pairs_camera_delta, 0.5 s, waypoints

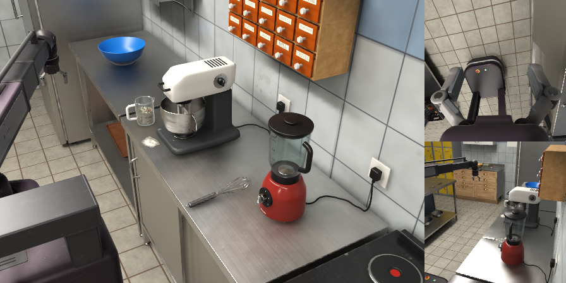R -623 -227 1704, -4 77 64, 94 -19 28, 70. Camera 1074, 0 -84 -54

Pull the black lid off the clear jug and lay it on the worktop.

position x=+167 y=+40 z=-83 rotation rx=+12.4 ry=+13.4 rz=+11.7
